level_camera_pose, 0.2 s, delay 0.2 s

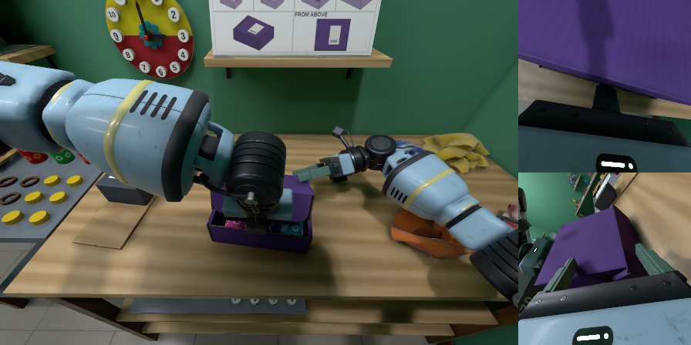R 107 368 383, -96 26 -14, 6 64 77, 106. L 0 368 235, 1 97 24, 100 1 -7, 0. Base. Head 0 43. Camera 1249, 0 68 73, 100 0 0
R527592346404526486506564577106 L500592309501597524600501493000 B500500500 E500500

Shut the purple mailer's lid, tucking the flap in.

R526596343409539485508551586105 L500590302501597525600501493004 E499500
